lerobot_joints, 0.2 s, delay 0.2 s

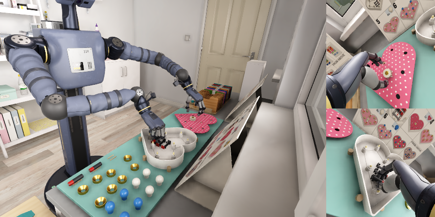R joints 60 4 -81 84 25 -80 72, 546 102 34, 0 1 -100, 99 13 0, 8, tips 14 35 124, 23 59 125, 6 59 124, -11 42 57, -22 42 51. L joints 45 73 -56 102 51 -54 43, 546 418 77, 0 0 -100, -99 -13 0, 56, tips 15 -11 124, 24 -82 125, 6 -83 125, -10 -40 66, -22 -39 60. Torso joints 646. Base. Camera 1021 -438 489, -59 71 -39, 76 65 6
{"right_j1.pos": 60.1, "right_j2.pos": 3.6, "right_j3.pos": -81.1, "right_j4.pos": 83.8, "right_j5.pos": 24.8, "right_j6.pos": -80.0, "right_j7.pos": 72.2, "right_grip.pos": 9, "right_thumb_x.pos": 14.4, "right_thumb_y.pos": 35.5, "right_thumb_z.pos": 124.2, "right_index_x.pos": 23.2, "right_index_y.pos": 58.7, "right_index_z.pos": 125.5, "right_middle_x.pos": 6.2, "right_middle_y.pos": 59.0, "right_middle_z.pos": 124.4, "right_ring_x.pos": -10.5, "right_ring_y.pos": 42.4, "right_ring_z.pos": 56.5, "right_little_x.pos": -22.2, "right_little_y.pos": 41.9, "right_little_z.pos": 51.1, "left_j1.pos": 44.8, "left_j2.pos": 73.1, "left_j3.pos": -56.1, "left_j4.pos": 102.1, "left_j5.pos": 51.4, "left_j6.pos": -53.7, "left_j7.pos": 43.3, "left_grip.pos": 58, "left_thumb_x.pos": 15.2, "left_thumb_y.pos": -11.4, "left_thumb_z.pos": 124.4, "left_index_x.pos": 23.7, "left_index_y.pos": -82.2, "left_index_z.pos": 125.3, "left_middle_x.pos": 5.9, "left_middle_y.pos": -82.5, "left_middle_z.pos": 125.1, "left_ring_x.pos": -10.1, "left_ring_y.pos": -40.0, "left_ring_z.pos": 66.3, "left_little_x.pos": -21.5, "left_little_y.pos": -39.0, "left_little_z.pos": 59.7, "t1.pos": 646.4, "forward.pos": 0.0, "left.pos": 0.0, "turn_left.pos": 0.0}

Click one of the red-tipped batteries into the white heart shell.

{"right_j1.pos": 60.1, "right_j2.pos": 3.6, "right_j3.pos": -81.0, "right_j4.pos": 83.7, "right_j5.pos": 24.9, "right_j6.pos": -80.1, "right_j7.pos": 72.0, "right_grip.pos": 12, "right_thumb_x.pos": 14.5, "right_thumb_y.pos": 33.1, "right_thumb_z.pos": 124.2, "right_index_x.pos": 23.5, "right_index_y.pos": 61.1, "right_index_z.pos": 125.5, "right_middle_x.pos": 6.6, "right_middle_y.pos": 61.3, "right_middle_z.pos": 124.6, "right_ring_x.pos": -10.4, "right_ring_y.pos": 42.8, "right_ring_z.pos": 57.0, "right_little_x.pos": -21.8, "right_little_y.pos": 41.9, "right_little_z.pos": 50.9, "left_j1.pos": 44.8, "left_j2.pos": 73.1, "left_j3.pos": -56.1, "left_j4.pos": 102.1, "left_j5.pos": 51.4, "left_j6.pos": -53.6, "left_j7.pos": 43.4, "left_grip.pos": 58, "left_thumb_x.pos": 15.3, "left_thumb_y.pos": -11.2, "left_thumb_z.pos": 124.3, "left_index_x.pos": 23.7, "left_index_y.pos": -82.4, "left_index_z.pos": 125.3, "left_middle_x.pos": 5.8, "left_middle_y.pos": -82.7, "left_middle_z.pos": 125.2, "left_ring_x.pos": -10.1, "left_ring_y.pos": -40.8, "left_ring_z.pos": 65.9, "left_little_x.pos": -21.1, "left_little_y.pos": -39.0, "left_little_z.pos": 60.4, "t1.pos": 646.8, "forward.pos": -0.1, "left.pos": 0.0, "turn_left.pos": 0.0}
